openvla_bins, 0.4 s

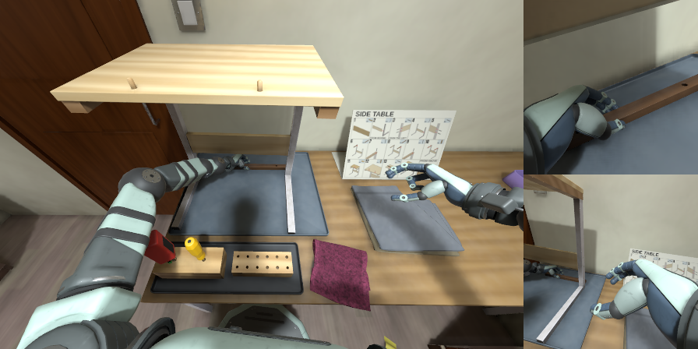R 309 25 407, -68 25 69, 20 -84 50, 50, tips 13 8 105, 20 71 105, 5 70 105, -9 34 56. L -68 -42 846, 58 44 69, 4 83 -56, 15, tips 13 -24 104, 20 -52 105, 4 -52 104, -8 -34 50. Base. Head 6 48. Camera 620, 0 -67 -74

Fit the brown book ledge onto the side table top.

128 128 128 128 128 128 158 128 128 128 128 128 128 128 128 128 128 128 128 116 125 124 141 122 119 2 128 128 128 128 128 128 128 128 128 128 127 127 128 128 128 128 128
